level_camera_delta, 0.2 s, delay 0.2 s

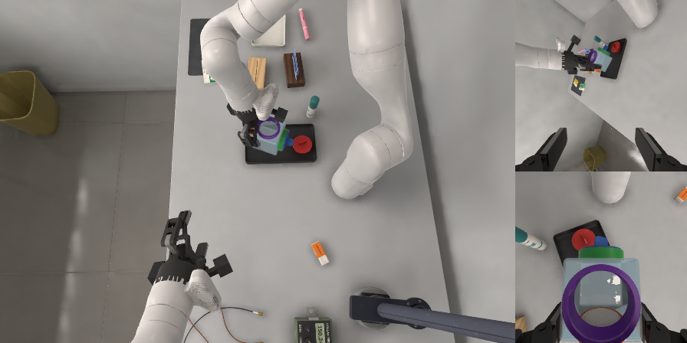R 7 858 383, 26 96 -12, -35 -2 -94, 74. L -130 708 88, 9 62 78, 28 74 -61, 85. Camera 971, 0 96 29, 100 0 0

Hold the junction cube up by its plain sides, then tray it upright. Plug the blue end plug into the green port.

R504540506503491502491 L500500500
